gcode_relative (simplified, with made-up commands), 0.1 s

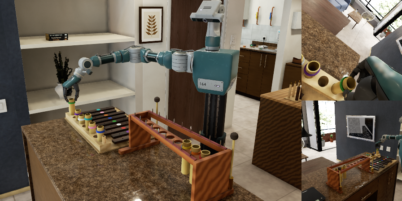R 338 -728 133, 0 0 -100, 88 -48 0, 19, tips 15 23 124, 15 70 125, 7 44 74, -10 40 66, -21 39 60. Base. Camera 1519 431 663, -83 -45 -32, -48 88 1

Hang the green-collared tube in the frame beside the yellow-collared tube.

G91 G1 X0.0 Y0.0 Z0.0 A0.0 B0.0 C0.0 S16.6
M100 (thumb) 0.0 -3.8 0.1
M100 (index) 0.0 3.1 0.1
